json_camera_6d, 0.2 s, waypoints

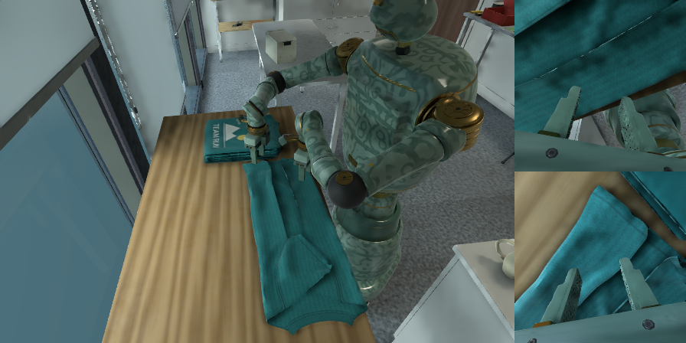R 4 -58 1121, 4 74 68, 50 -60 63, 45. L 173 5 1045, 5 74 67, 50 -60 62, 45. Base. Camera 1617, -4 -74 -68
{"right": {"position": [0.004, -0.058, 1.121], "rotation": [-0.867, -0.310, 0.391, 0.497, -0.601, 0.626], "gripper": 0.045}, "left": {"position": [0.173, 0.005, 1.045], "rotation": [-0.862, -0.311, 0.400, 0.504, -0.600, 0.622], "gripper": 0.045}, "base": [0.000, 0.000, 0.000]}

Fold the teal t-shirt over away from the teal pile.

{"right": {"position": [0.004, -0.058, 1.121], "rotation": [-0.866, -0.310, 0.391, 0.498, -0.601, 0.625], "gripper": 0.045}, "left": {"position": [0.173, 0.005, 1.045], "rotation": [-0.862, -0.311, 0.400, 0.504, -0.600, 0.621], "gripper": 0.045}, "base": [0.000, -0.001, 0.002]}
